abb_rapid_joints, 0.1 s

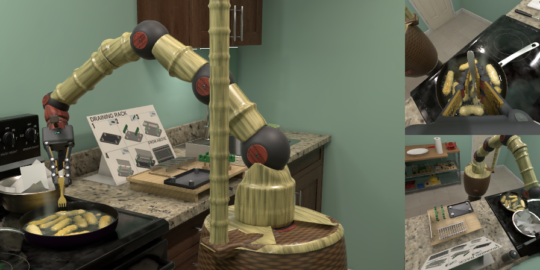R joints -29 42 6 76 29 89 40, 473 407 158, -66 19 -73, 33 94 -5, 13. Torso joints 273. Base. Camera -945 851 579, 82 -54 -20, -55 -83 0
MoveAbsJ [-29.3,42.3,6.4,75.8,29.4,88.6,40.3], vmax, fine, tool0;
g_MoveTo 12.8;
Set_torso [272.6];
Set_base [0.0,0.0,0.0];

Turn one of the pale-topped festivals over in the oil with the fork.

MoveAbsJ [-26.3,43.9,7.4,76.2,34.2,91.4,38.5], vmax, fine, tool0;
g_MoveTo 0.0;
Set_base [-0.1,0.2,0.0];
